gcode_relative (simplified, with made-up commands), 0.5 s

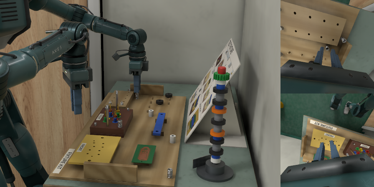R 348 -157 158, 0 1 -100, -50 87 1, 19. L 441 378 54, 1 0 -100, 1 100 0, 24. Base. Camera 668 -1205 557, -13 94 -31, 99 14 1

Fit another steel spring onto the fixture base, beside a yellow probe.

T2 G91 G1 X-1.4 Y0.1 Z-16.6 A-0.1 B0.5 C0.0 S23.6
